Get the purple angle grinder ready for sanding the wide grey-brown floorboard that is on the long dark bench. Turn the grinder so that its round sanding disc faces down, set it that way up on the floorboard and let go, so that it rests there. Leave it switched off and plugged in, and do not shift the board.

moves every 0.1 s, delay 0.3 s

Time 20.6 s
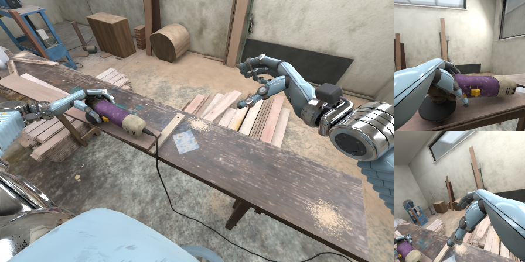C550 R533565336416549522517485597108t516527627i525651627m506651627r488652622l473653606e604586234 L413618368565574487454525415067t517454629i524370629m505371628r488374622l471373607e396574282

L500502498
hold
hold
hold
Lt500479499r500505501l501501500
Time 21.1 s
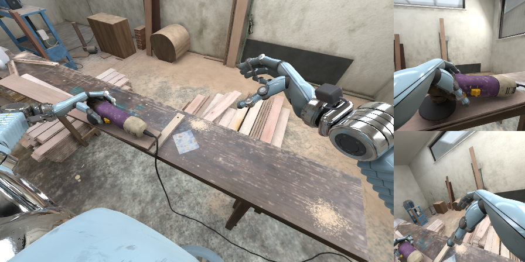C550 R532565336416549522517485597108t516527627i525651627m506651627r488652622l473653606e604586235 L412619369565575488454526415067t517454629i525370629m506371628r488374623l472373607e397575284

Lt500490500i499508499m500504500r500502500
Lt500499500i500501500m500501500r500501500l499500500
Lt500502500i500498500m500498500r500498500l499498501
Lt500503500i500496500m500496500r500496500l499496501
Lt500509499i500489500m500486500r500487500l500485500
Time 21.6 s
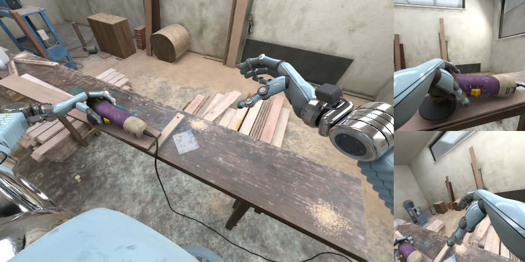C550 R533565336416549522517485597108t516527627i525651627m506651627r488652622l473653606e604586235 L412619369565575488454526415067t517454628i525370629m506371628r488374623l472373606e397575284

L501502499499500499500t500516499i500481499m500480499r500480499l498471493
Lt499517497i500485499r500485499l499477494
Lt499509498i500493499m501493499r500489499l502494499
Lt499501499l504506504
Ll503507505
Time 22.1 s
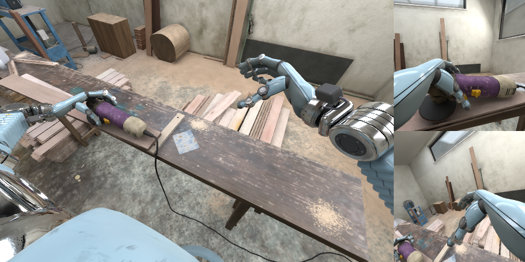C550 R533565336416549522517485597108t516527627i525651627m506651627r488652622l473653606e604586235 L412619369566574487454526415092t517465628i525357629m506357628r488360623l471352605e398575285

Ll502506505
hold
L500496498l501506505
L496485497l501507505
L492471497l500505503
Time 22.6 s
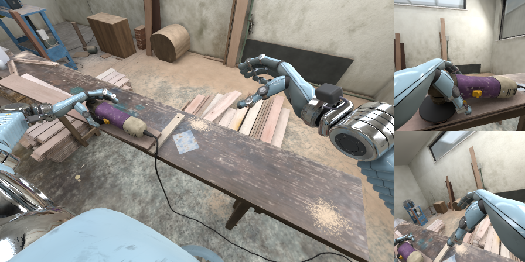C550 R533565336416549522517485597108t516527627i525651627m506651627r488652622l473653606e604586235 L412619369566574487455526415106t516472627i525350628m507350627r488349622l474347605e398575285

L490462495l498496497
L491457493
L493455489l498493495e484479479
L495457487
L497461486l499498499
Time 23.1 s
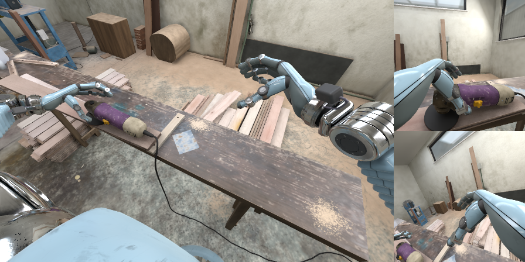C550 R533565336416549522517485597108t516527627i525651627m506651627r488652622l473653606e604586235 L410610368566574487454526415106t516472626i525350628m507350627r488349622l475355611e393569281

L498466487
L498470488
L499478491
L500490496
hold
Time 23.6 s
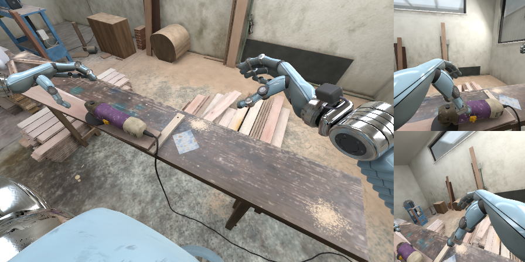C550 R532565336416549522517485597108t516527627i525651627m506651627r488652622l473653606e604586235 L406586361566574487454525415106t516472626i525350628m507350627r488349622l472346605e385557269

hold
hold
hold
hold
L500501500
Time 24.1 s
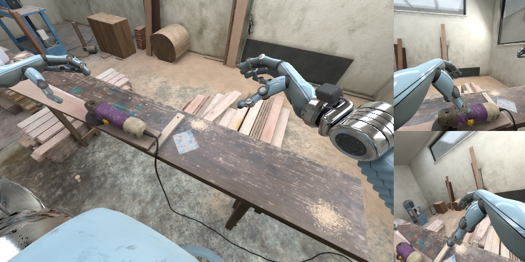C550 R533565336416549522517485597108t516527627i525651627m506651627r488652622l473653606e604586235 L406580359566574487454526415106t516472626i525350628m507350627r488349622l472347605e384554267

hold
hold
hold
hold
hold
hold
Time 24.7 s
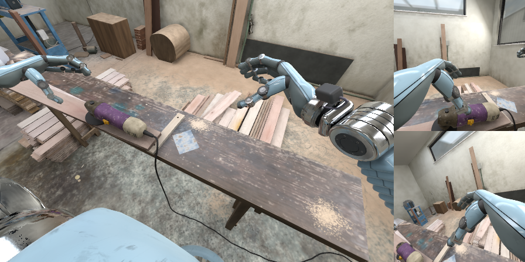C550 R532565336416549522517485597108t516527627i525651627m506651627r488652622l473653606e604586235 L406580359566574486454526415106t516472626i525350628m507350627r488349622l472347605e384554267

hold
hold
hold
hold
hold
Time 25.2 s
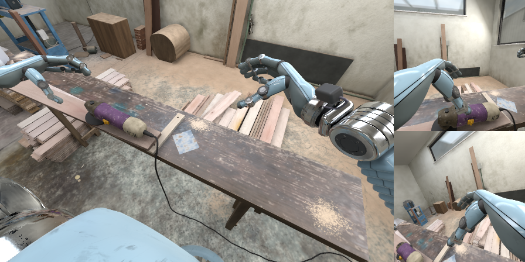C550 R532565336416549522517485597108t516527627i525651627m506651627r488652622l473653606e604586235 L406580359566574487454526415106t516472626i525350628m507350627r488349622l472347605e384554267

done
